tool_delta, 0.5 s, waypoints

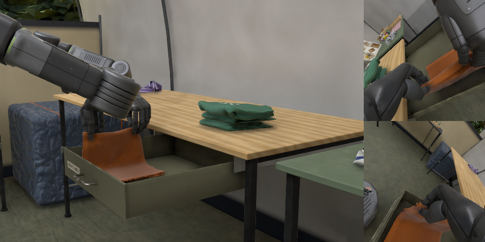R -303 286 1321, 0 100 0, -49 0 87, 0, tips 15 35 124, 21 49 125, 4 50 127, -13 48 122, -28 49 109. L -166 286 1411, 0 100 0, -61 0 80, 0, tips 18 -39 124, 23 -56 126, 5 -53 126, -13 -47 122, -28 -49 109. Base. Camera 1062, 0 18 98, 100 0 0

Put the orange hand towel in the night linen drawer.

R494403552482500500500t506542475i497476487m501485491r500500500l500501500 L508403552491501500499t503459476i496528486m500514493r500499500l500500500 B500500500
